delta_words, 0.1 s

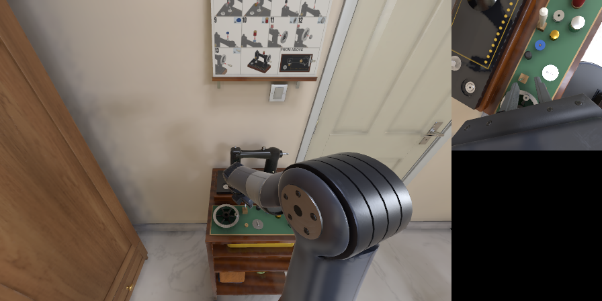R 92 541 436, 26 93 26, 68 1 -74, 34. Base. Head 0 32. Camera 644, 0 53 85, 100 0 0

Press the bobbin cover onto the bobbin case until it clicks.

R right 23 down 4 near 19 cw 14 tipright 1
